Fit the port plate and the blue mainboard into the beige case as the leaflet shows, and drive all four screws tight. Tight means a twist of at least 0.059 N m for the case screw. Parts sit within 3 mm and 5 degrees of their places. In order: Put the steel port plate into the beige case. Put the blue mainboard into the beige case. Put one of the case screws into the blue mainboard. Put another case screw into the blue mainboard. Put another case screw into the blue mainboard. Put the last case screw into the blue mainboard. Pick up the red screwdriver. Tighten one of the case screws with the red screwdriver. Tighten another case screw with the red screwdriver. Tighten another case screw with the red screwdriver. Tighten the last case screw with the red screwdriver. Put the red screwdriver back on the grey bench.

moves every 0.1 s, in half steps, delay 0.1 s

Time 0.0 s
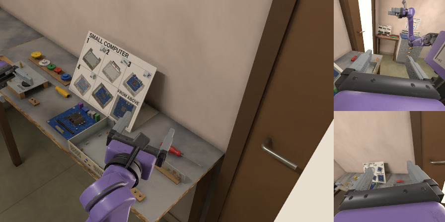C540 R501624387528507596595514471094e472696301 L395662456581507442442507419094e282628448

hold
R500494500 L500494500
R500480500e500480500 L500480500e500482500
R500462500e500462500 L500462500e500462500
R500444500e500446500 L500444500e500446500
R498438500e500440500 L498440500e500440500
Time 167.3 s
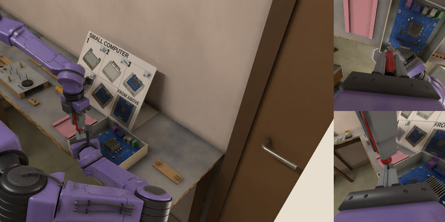C540 R434722470461531586591500542005e504671363 L435708468501600500575500434024e362629501

L498502498500656502500
L498502498500656502500
L498502500500656502500
L498502500498656502500
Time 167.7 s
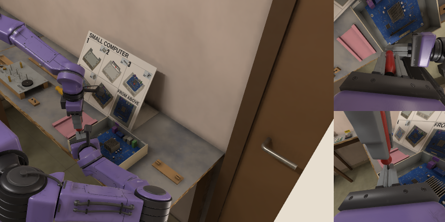C540 R434722470461531586591500542005e504671363 L435708468501600501502501400024e362627500

L496502500498656502500
L496502500498656502500
L496502500500658502500
L498502500500656502500
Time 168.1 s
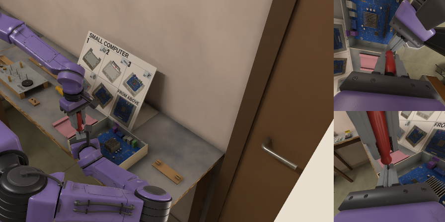C540 R434722470461531586591500542005e504671363 L435708468501600500427501431024e362626500

L498502500500656502500
L498502500500656502500
L498502500500656502500
L496502500500654502500
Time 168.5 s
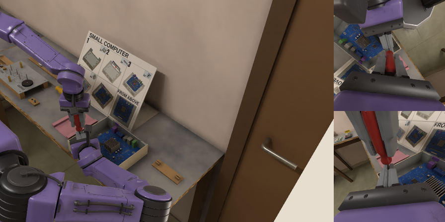C540 R434722470461531586591500542005e504671363 L435708468501600500402501518024e362624499

L496502500500632502500
L496502500500604502500
L498502500500566502500
hold
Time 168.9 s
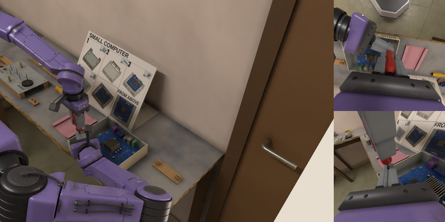C540 R434722470461531586591500542005e504671363 L435708468501600500431501572024e362624499

hold
L498502500500508502500
hold
hold
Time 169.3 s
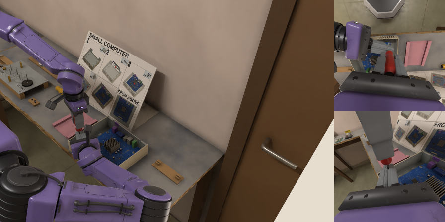C540 R434722470461531586591500542004e504671363 L435708468501600500442500582024e362623499

hold
R498500500500500500532 L498502500500496502500
L498500500500490502500
L498488500
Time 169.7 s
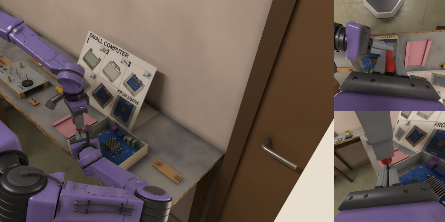C540 R434722470460531586591500542036e504671363 L435708468501600500442500582024e362623499

L498474498500484502500
R504498496 L503454494500450502500
R511498489 L511446489500406502500
R531498471 L531454473500372502500
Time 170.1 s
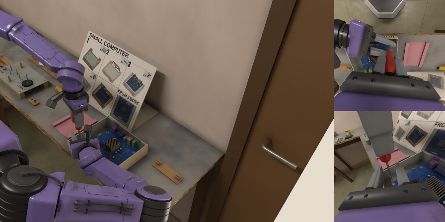C540 R434722470460531586591500542036e504671362 L435704468500600500431500572024e362621498

R551500455 L551470455500354502500
R568500440 L568486440500348500500
R577500435500498502500 L577496431502346500500
R577500433 L579498431502348498500
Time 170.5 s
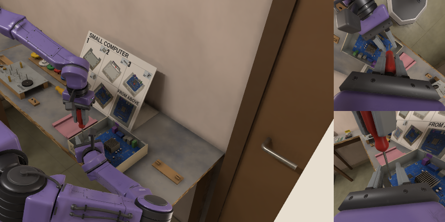C540 R440722465461531587591500541036e505671354 L441699463499600500401499515024e368621495

R575502435e455544363 L577500433500352498500
R577504433e446540370 L575500433500352498500e577508449
R579502431500500498500e447524384 L575500433500350498500
R572500437e455508407 L570502438500346500500
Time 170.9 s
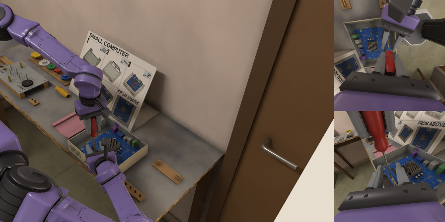C540 R452722455460531586591501542036e500676333 L453699452499600500421499439024e381622488

R561498448 L559504445500346500500
R541498466 L542512464502344498500
R524500482 L524522480502344498500
L511522493502344498500
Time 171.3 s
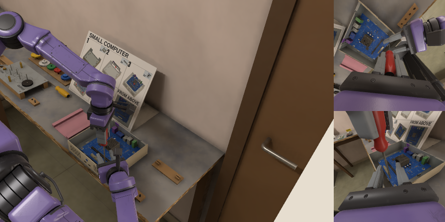C540 R463722446460531586591500542036e494676320 L463700444499600500491500400024e391624480

R502500498 L504516498500344500500
L500506500500344500500
L500502500500348500500
L498500500500382500500
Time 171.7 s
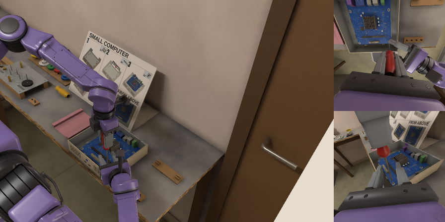C540 R464722445460531586591500542036e493676319 L465703443500600500575500434024e392626480

L498500500500428500500
hold
hold
hold
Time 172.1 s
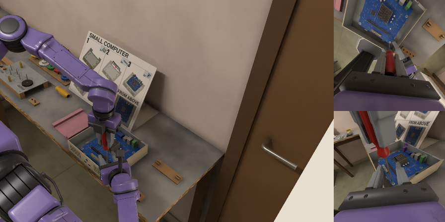C540 R464722445460531586591500542036e493676319 L464703443500600500595500469024e392626480

L500498500500498500500
hold
hold
hold
L500500500500506500500
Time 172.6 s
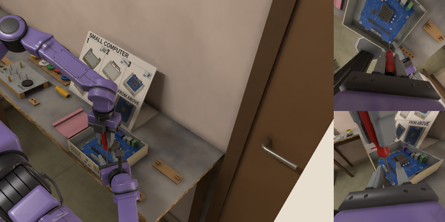C540 R464722445460531586591500542036e493676319 L465703443500600500596500471024e392626480

L500502498500512500500
L500504498500518500500
L500504498500520500500
L502504500500520500500
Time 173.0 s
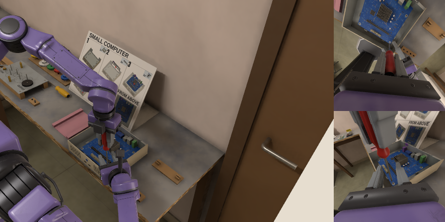C540 R464722445460531586591500542036e493676319 L465703443500600500594500465024e392626480

L502502500500522500500
L502502500500522500500e503494494
L500502500500522500500
L500502500500520500500
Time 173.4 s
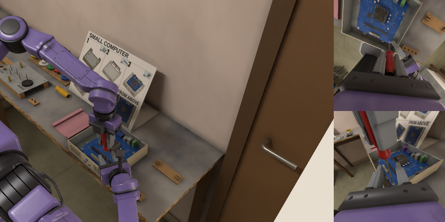C540 R464722445460531586591500542036e493676319 L465704443500600500589500454024e393627480

L500502498500520500500
L502504498500520500500
L502504500500520500500
L502504500500520500500
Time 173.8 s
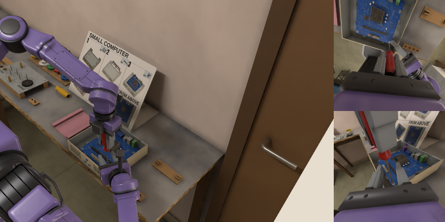C540 R464722445460531586591500542036e493676319 L465704442500600500583500445024e393626479

L500502500500520500500
L500502498500522500500
L500502498500522500500
L502504498500522500500
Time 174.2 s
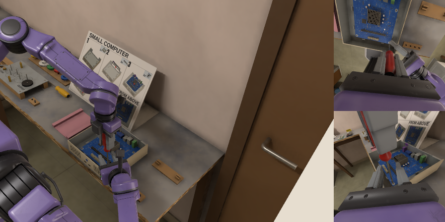C540 R464722445460531586591500542036e493676319 L465705442500600500577500436024e393626479

L502504500500520500500
L502504500500520500500
L500504500500520498500
L500506500500516498500
